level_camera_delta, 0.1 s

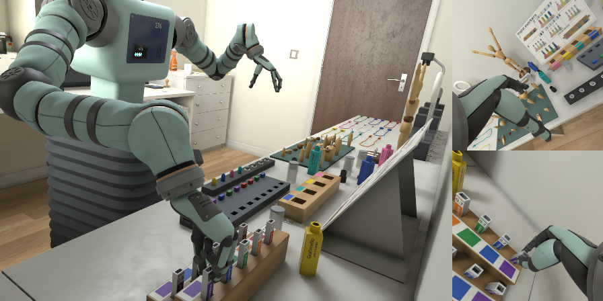R 6 296 394, -2 100 1, 81 2 -59, 3, tips 13 29 104, 14 49 106, 6 38 52. L 151 129 1238, 0 100 0, -91 0 40, 81, tips 13 10 103, 18 -89 104, 3 -90 105. Base. Camera 396, 3 29 96, 100 -10 0

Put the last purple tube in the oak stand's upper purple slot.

R500494500500500500502t500498500i500502500m500500500 L500500500500500500500t500500500m500500500 B500500500
